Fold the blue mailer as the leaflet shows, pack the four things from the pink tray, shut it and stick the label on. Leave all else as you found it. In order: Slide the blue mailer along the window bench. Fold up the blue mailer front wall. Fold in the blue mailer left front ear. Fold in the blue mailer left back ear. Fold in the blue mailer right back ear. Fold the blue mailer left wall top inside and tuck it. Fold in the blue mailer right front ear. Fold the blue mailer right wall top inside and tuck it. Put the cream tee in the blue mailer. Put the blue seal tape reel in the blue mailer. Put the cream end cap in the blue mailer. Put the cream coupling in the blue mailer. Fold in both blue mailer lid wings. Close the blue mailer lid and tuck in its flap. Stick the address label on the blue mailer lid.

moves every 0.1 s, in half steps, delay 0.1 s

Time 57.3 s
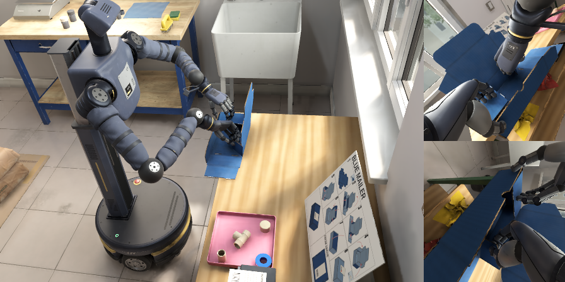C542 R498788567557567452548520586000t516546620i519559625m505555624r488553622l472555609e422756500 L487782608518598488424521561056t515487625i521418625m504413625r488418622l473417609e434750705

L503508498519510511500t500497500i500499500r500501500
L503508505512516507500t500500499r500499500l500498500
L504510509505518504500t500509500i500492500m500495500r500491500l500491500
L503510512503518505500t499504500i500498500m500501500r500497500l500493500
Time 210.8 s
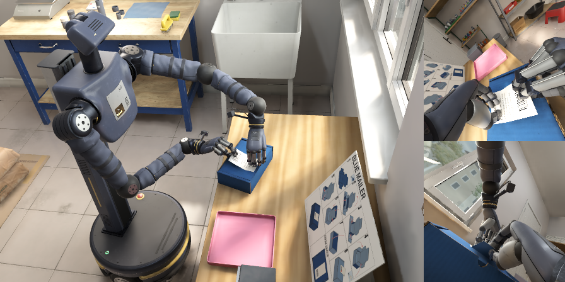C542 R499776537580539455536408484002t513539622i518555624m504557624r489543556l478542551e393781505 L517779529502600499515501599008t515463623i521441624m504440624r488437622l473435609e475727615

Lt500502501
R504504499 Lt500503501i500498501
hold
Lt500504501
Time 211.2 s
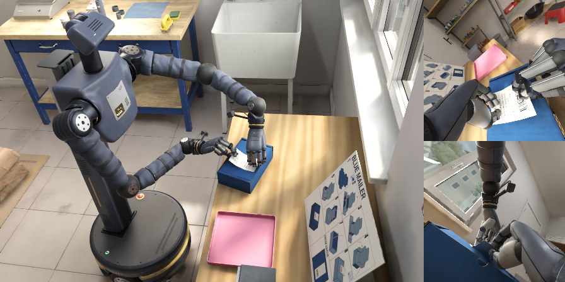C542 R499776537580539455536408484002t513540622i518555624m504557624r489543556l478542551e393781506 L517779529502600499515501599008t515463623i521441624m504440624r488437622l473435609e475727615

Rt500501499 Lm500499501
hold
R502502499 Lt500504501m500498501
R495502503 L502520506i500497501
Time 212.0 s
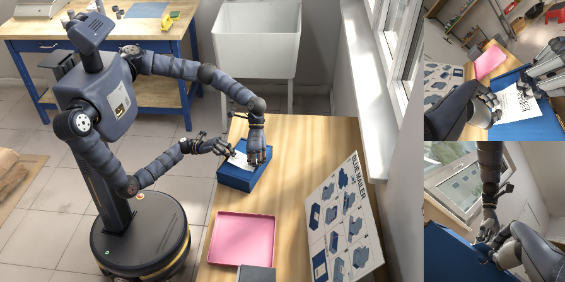C542 R496777538580539455536408484005t514536623i518555624m504557624r489543556l478542551e392782505 L517779529502600499515501599009t518465623i521441624m504440624r488437622l473435609e475727615

R477500515 Lt497503501
R475498516t498506498 Li500497501
R480500510t501497501i502503501m501502501r500499502l500500502
Rt502494502i503504501m502503501r500498506l501498505
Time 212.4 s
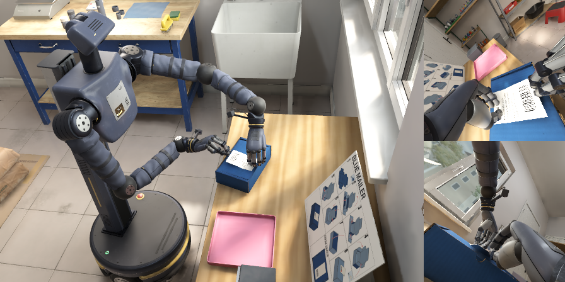C542 R491776541580539455536408484002t513540622i518556624m504558624r489542556l478542552e389783506 L517779529502600499515501599010t518465623i521441624m504439625r488437622l473435609e475727615

R500504500t502493502i503505501m502503501r500499505l500499503
Ri503503500l501498505
Ri503502500m501501500r501498503
R502502499t500496500i502504500m501504500r501498504 L502518503
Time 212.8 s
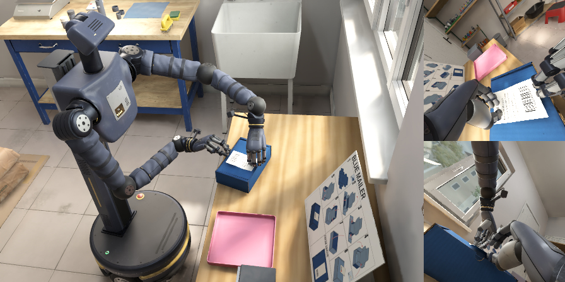C542 R490776541580539455536408484012t515534624i522561625m506561625r490541562l479539557e389783506 L517779529502600499515501599010t518465623i521441624m504439624r488437622l473435609e475727615

R486500504r500499503l500500502 L502502503
R466496506t500495500i500504500m500504500 L497486507
R447482496t501496500i500504500m500504500r500501501 L470482520e502488544
R434470483t501495500i500504500m500504500r500501501 L444488532t500502500e498492570
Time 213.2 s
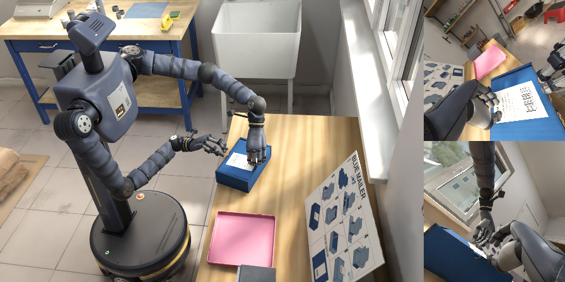C542 R484775541580540455537408484022t515528624i523566625m506566625r490540565l478539559e384784505 L515777531502600500515500599014t515467624i521438625m504438625r488437622l473435609e476726620

R429462475t500495500i500504500m500504500 L454508525
R430464469t500495500i500504500m500504500 L484526508t500501500
R442470469t500496500i500504500m500504500 L502526499
R453476476t500496500i500505500m500505500
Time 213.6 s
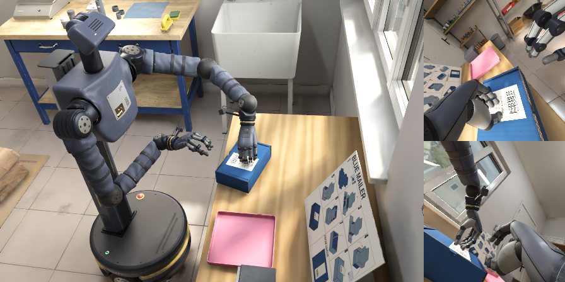C542 R469767536580540455537408484033t515523624i523571625m507571625r490540566l478539559e373786497 L509779534502600499515500599016t516470624i521439625m504438625r488437622l473435609e475727626

R467482486t500496500m500504500 L501500502t499499500
R482490490t500495500i500504500m500504500 L498484504i500498500
R494494494i500504500m500504500 L477480513i500498500
R496498498t500496500i500504500m500504500 L459488522i500499500
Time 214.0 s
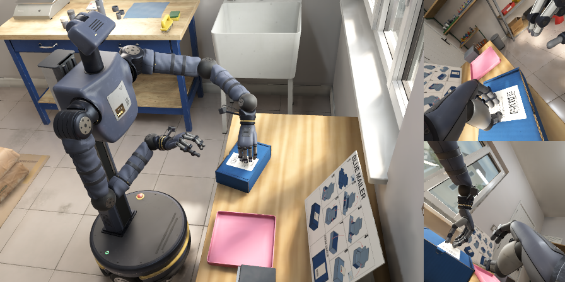C542 R464764533580540455537408484044t515518624i523576625m507576625r490540566l478539559e369786494 L507776535502600500515500599016t515469624i521438625m504438625r488437622l473435609e475726628

Rt500497500i500503500m500503500e505498497 L467510519
L488526508
L499526498i500501500
L502512496
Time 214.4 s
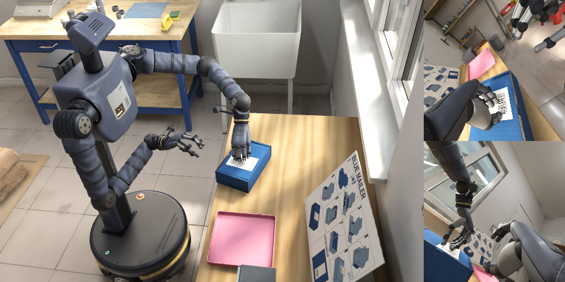C542 R464764533580540455536408484049t515515624i523579625m507579625r490540566l478539559e370785494 L503779538502600500515500599016t516470624i521438625m504438625r488437622l473435609e474728632

L500498500
L497482502
L479478511
L459488522e493492538
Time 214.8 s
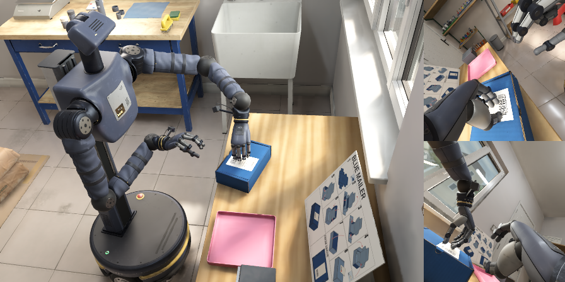C542 R464764533580540455536408484049t515515624i523579625m507579625r490540566l478539559e370786494 L501776539502600500515500599016t515469624i521438625m504438625r488437622l473435609e474727634

L467510519e494498528
L488524508
L500526500
L501516497
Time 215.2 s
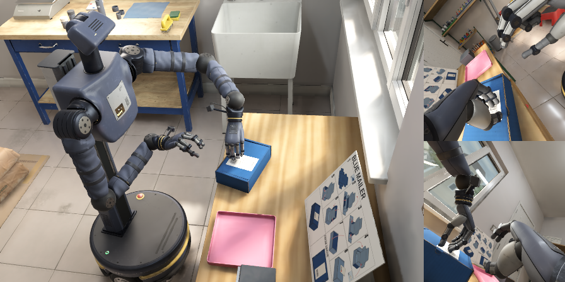C542 R464764533580540455536408484049t515515624i523579625m507579625r490540566l478539559e370786494 L497779541502600500515500599015t515469624i521439625m504439625r488437622l473435609e473727638

L500512500
Li500498501
hold
hold
L512512500i500497501m499498501
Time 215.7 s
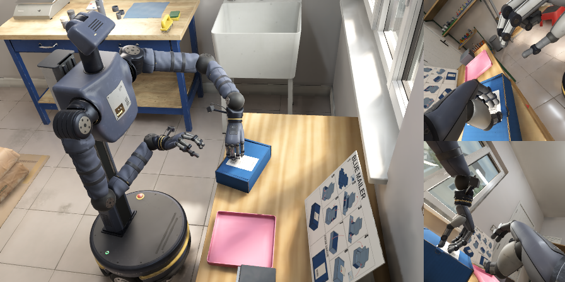C542 R464764533580539455536408484049t515515624i523579625m507579625r490540566l478539559e370786494 L497779541502600499515500599015t515469624i521439625m504438625r488437622l473435609e473727638

L522512497
L528512496
L531514496i500497501
L532514498i500496501m500498501
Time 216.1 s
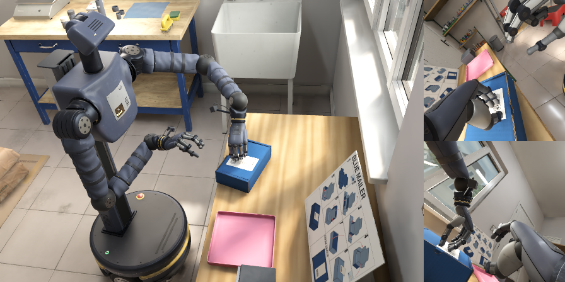C542 R463764533580539455536408484049t515515624i523579625m507579625r490540566l478539559e370786494 L501779540502600499515500599014t516468624i521439625m504438625r488437622l473435609e473728635

L529514498t498500500
L521514499
Lt497501501
Li499496501m500498501
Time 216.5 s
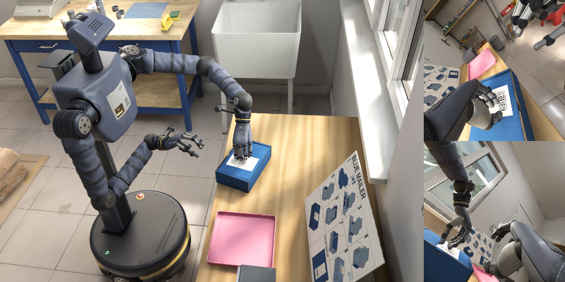C542 R463764533580539455536408484049t515515624i523579625m507579625r490540566l478539559e370786494 L504779539502600499516501599015t516468624i521438625m504438625r488437622l473435609e474728633

L507516503
L507514503t497502500
L506508501
L506496501t497503500
L506476501i500498501
L503454501t501500500i501500500
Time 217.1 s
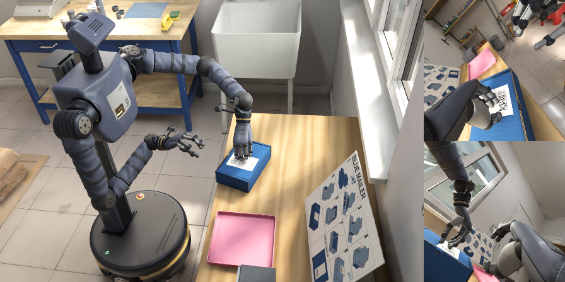C542 R464764533580540455536408484049t515515624i523579625m507579625r490540566l478539559e370786494 L505778540502600500515500599019t513469625i520435626m504436626r488437622l473435609e474727633

L499444506i501503499m500501499e507466507
L497448514t502503500i500499499m500498499r500497500l499496500
L497462528t501503500
L497474540t501503500i500497500m500497500r500496500l500496500
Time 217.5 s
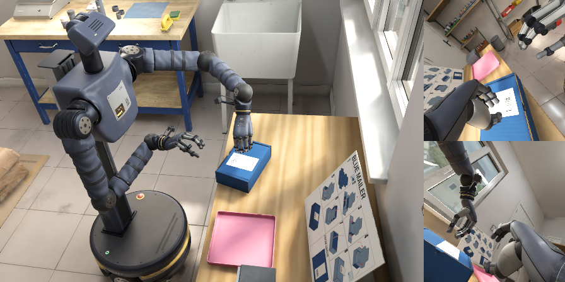C542 R464764533580539455536408484049t515515624i523579625m507579625r490540566l478539559e370786494 L505767542502600500515500599020t515471625i521436625m504436625r488436622l473433609e474721637

L497480547t500503500i500497500m500496500r500496500l500497500
L497482547t500503500i500497500r500496500l500497500
L496482548t500505500i500496500m500496500r500496500l500496500
L496482548
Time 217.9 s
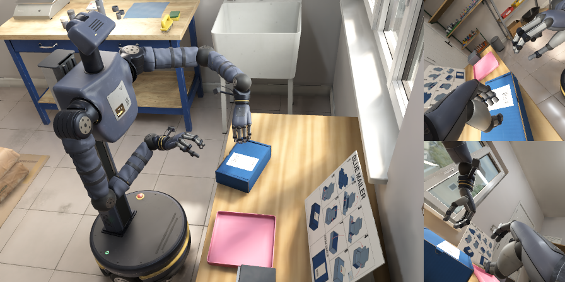C542 R464764533580540455536408484049t515515624i523579625m507579625r490540566l478539559e370785494 L504763552502600500515500599028t515474625i521432625m504431625r488431622l472429609e472720646

L497482547t500505500i500495500m500495500r500495500l500495500
L496482545t500503500i500497500m500497500r500497500l500497500
L496484545t500505500i500495500m500495500r500495500l500495500
L497484547t500503500i500497500m500497500r500497500l500497500
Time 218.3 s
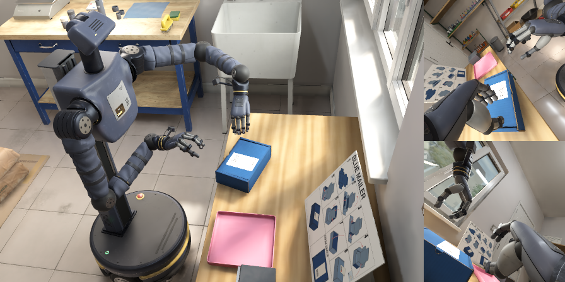C542 R464764533580540455536408484049t515515624i523579625m507579625r490540566l478539559e370785494 L504759562502600500515500599038t515479625i521427625m504427625r488426622l473424609e469718654

L497482547t500506500i500495500m500495500r500495500l500495500
L496482545i500496500
L497490528
Le497492507
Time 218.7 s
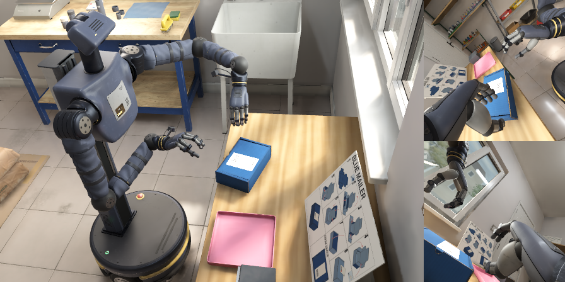C542 R464764533580540455536408484049t515515624i523579625m507579625r490540566l478539559e370785494 L503755572502600500515500599049t515485625i521421625m504421625r488421622l473419609e465717661

hold
hold
hold
hold
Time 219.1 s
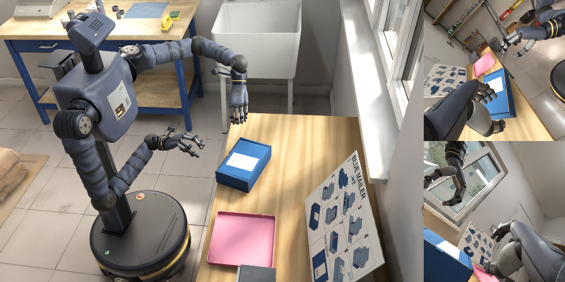C542 R464764533580540455536408484049t515515624i523579625m507579625r490540566l478539559e370785494 L503755572502600500515500599050t515486625i521421625m504421625r488421622l473419609e465716661

hold
hold
hold
hold
